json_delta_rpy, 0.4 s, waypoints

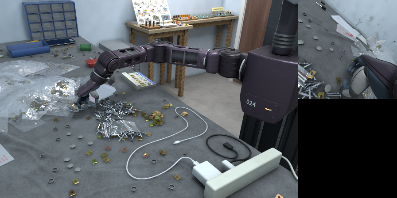R 527 -475 47, -1 1 -100, 92 -39 -1, 13, tips 14 21 91, 14 57 92, 6 37 62, -8 34 56, -18 33 50. Base. Camera 899 302 512, -59 -67 -45, -75 66 1

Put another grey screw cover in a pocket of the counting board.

{"arm": {"position": {"x": 123.8, "y": 106.5, "z": -10.3}, "rotation": {"roll": -0.4, "pitch": -0.3, "yaw": 0.0}, "thumb": {"thumb_x": -0.7, "thumb_y": -0.9, "thumb_z": 0.5}, "index": {"index_x": -0.1, "index_y": -0.5, "index_z": -0.1}, "middle": {"middle_x": 0.0, "middle_y": 0.0, "middle_z": 0.1}, "ring": {"ring_x": 0.0, "ring_y": 0.0, "ring_z": 0.1}, "little": {"little_x": 0.1, "little_y": 0.0, "little_z": 0.1}}, "base": {"forward": 0.1, "left": 0.0, "turn_left": 0.0}}
